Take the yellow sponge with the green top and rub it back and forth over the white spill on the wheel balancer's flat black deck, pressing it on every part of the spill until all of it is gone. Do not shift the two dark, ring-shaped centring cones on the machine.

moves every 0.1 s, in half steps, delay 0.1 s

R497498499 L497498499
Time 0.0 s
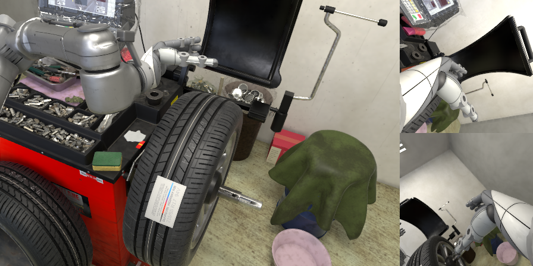C542 R563634272476502597592470524104t509490633i525612635m507613635r489613631e496651150 L510576405595491529527479406104t509510633i525388635m507387635r489387631e401590412

R497498499 L491504499502500504500t501496501i500504501m500504500r500504500
L481514501501502508500t501493501i500507501m500507500r500507500
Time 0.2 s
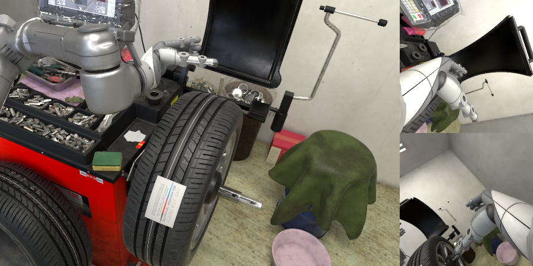C542 R563634272476502597592470524104t509490633i525612635m507613635r489613631e496651150 L510576405595492529527479406104t509510633i525388635m507388635r489387631e401590412

L465526504500504517500i500510500m500510500r500510500
L449542508502504525500t501496500i500504500m500505500r500505500
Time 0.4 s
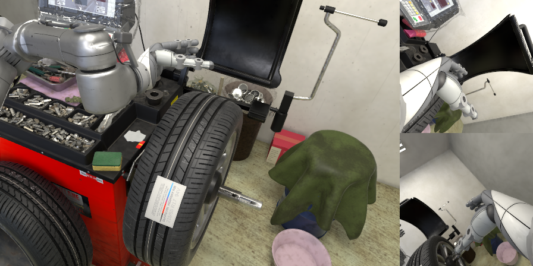C542 R563634271476502597592470524104t509490633i525612635m507613635r489613631e496651150 L507579405596496528527480406095t510505634i525394636m506393635r489392631e400592413

L442552511504504531500t500497499i500503499m500505500r500505500
L442558511503506533500t500497500i500502500
